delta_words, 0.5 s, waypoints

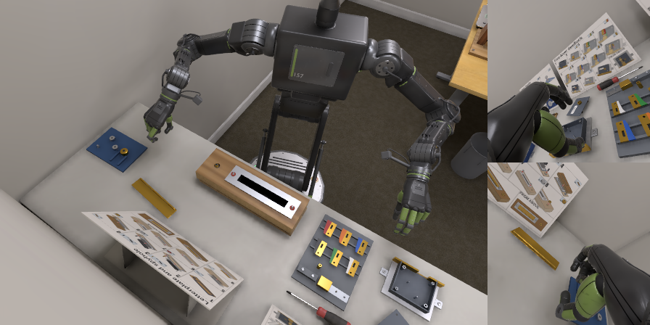R -274 860 688, -15 98 -12, -54 -18 -82, 22, tips 17 21 107, 16 73 108, 6 43 74, -10 40 66, -21 39 59. L 486 851 365, -15 86 -48, 29 50 82, 60, tips 15 -9 124, 23 -85 126, 6 -85 125, -10 -40 66, -22 -39 59. Base. Camera 1007, 2 83 56, 100 -3 0

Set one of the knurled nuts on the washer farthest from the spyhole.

R left 174 down 42 away 71 tipaway 5 cw 7 tipright 6 open 1t500499500i500500500m499500500r500500500l500500500 L right 0 tipaway 0 close 1t500500500i500500500r500500500l500500500 B500500500
